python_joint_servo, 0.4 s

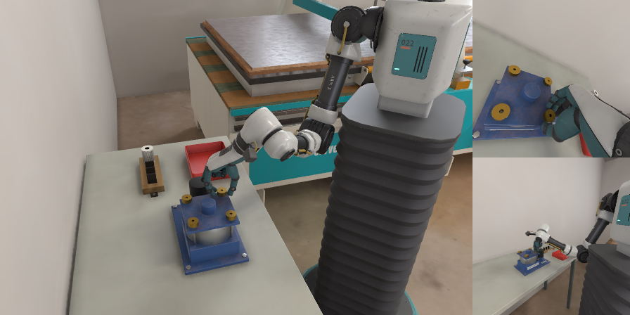R joints 14 6 103 -28 -99 58, 444 -353 142, 1 1 -100, 39 -92 0, 29, tips 15 25 124, 24 69 125, 7 69 125, -10 40 66, -21 39 59. Torso joints 457. Base. Camera 1114 103 754, -72 -44 -53, -52 86 -1
arm.servo_j([0.243, 0.101, 1.800, -0.486, -1.731, 1.005])
arm.gripper.move(0.029)
arm.move_thumb(0.015, 0.025, 0.124)
arm.move_index(0.024, 0.069, 0.125)
arm.move_middle(0.007, 0.069, 0.125)
arm.move_ring(-0.010, 0.040, 0.066)
arm.move_little(-0.021, 0.039, 0.059)
torso.move(0.457)
base.move(0.000, 0.000, 0.000)

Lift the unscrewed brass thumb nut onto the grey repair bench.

arm.servo_j([0.318, 0.058, 1.686, -0.603, -1.834, 1.203])
arm.gripper.move(0.019)
arm.move_thumb(0.015, 0.027, 0.124)
arm.move_index(0.024, 0.061, 0.125)
arm.move_middle(0.006, 0.062, 0.125)
base.move(0.000, 0.000, 0.001)
